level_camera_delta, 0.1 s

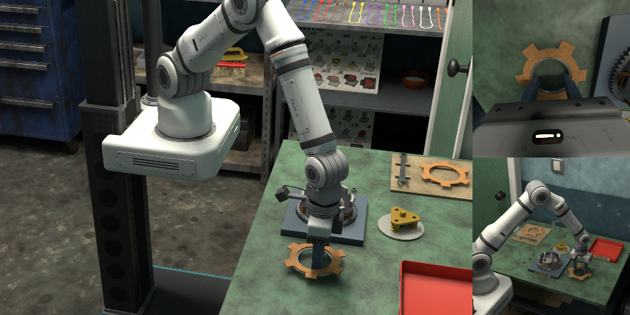R 181 864 1102, -1 100 1, 23 0 97, 48. Base. Camera 890, 0 49 87, 100 -1 0

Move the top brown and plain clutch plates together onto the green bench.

R499512501500500500507 B500500500
